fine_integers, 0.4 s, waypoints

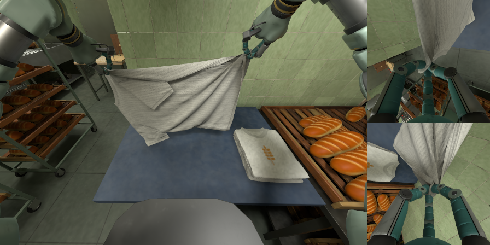R 625 -251 534, 59 0 -81, 81 0 59, 4, tips 0 -6 147, 8 8 147, -10 7 146. L 627 321 470, 58 0 -81, -74 -42 -53, 1, tips 0 4 147, 13 -8 147, -4 -5 149. Base. Head 0 42. Camera 111 0 652, 74 0 -67, 0 -100 0
62458,-25089,53415,18644,18531,6056,412,0,-626,14730,846,830,14667,-989,693,14612,62694,32131,46977,-22833,14669,-7396,114,0,412,14737,1316,-785,14674,-420,-466,14908,0,0,0,1,7345

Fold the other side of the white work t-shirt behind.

64645,-25135,51395,18565,18444,6167,818,0,1167,13677,-1111,-662,13202,950,-523,13276,64818,32122,45137,-22746,14616,-7530,1671,0,-1499,13577,-832,502,13290,2135,1178,12921,1,14,1,-3,7348
